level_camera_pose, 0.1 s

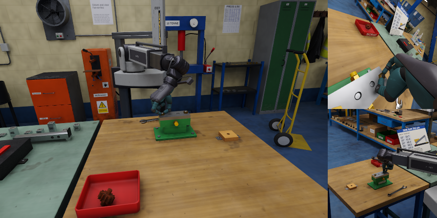R -15 301 714, 1 100 0, -82 1 -57, 0, tips 18 33 104, 18 61 104, 7 33 70, -8 29 64, -17 31 56. Base. Camera 394, -1 36 93, 100 2 0
R496575428501600500418501443000t500500500i500500500m500500500r500500500l500500500 B500500500

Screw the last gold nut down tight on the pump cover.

R496575428500600500401500488000t500505497i501493497r500500499l501500500
